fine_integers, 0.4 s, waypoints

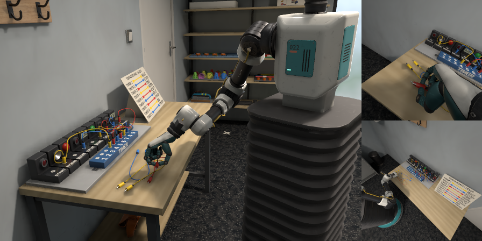R 349 -389 776, 28 17 -94, 62 -78 4, 1, tips 18 35 106, 20 56 108, 7 44 63, -10 42 56, -22 42 51. Base. Camera 966 359 1307, -67 -66 -34, -70 72 -3
34878,-38874,77639,-28560,-10105,-4979,69,1772,3461,10594,1991,5645,10769,667,4416,6284,-991,4195,5603,-2180,4164,5098,0,0,0

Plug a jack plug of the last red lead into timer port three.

35614,-44483,81192,-29571,-12758,-1900,0,1878,4386,10152,2064,4825,10330,668,4559,6239,-966,4176,5620,-2145,4169,5108,9,-7,7
